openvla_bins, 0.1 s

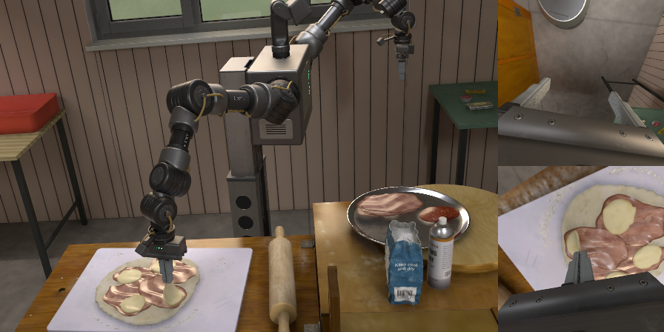R -218 300 1496, 5 92 39, -96 -5 26, 2. L 607 -372 2219, 9 90 43, 20 -44 88, 110. Base. Camera 978, -9 -90 -43

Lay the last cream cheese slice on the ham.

121 135 134 122 127 132 0 128 128 128 128 128 128 255 128 128 128
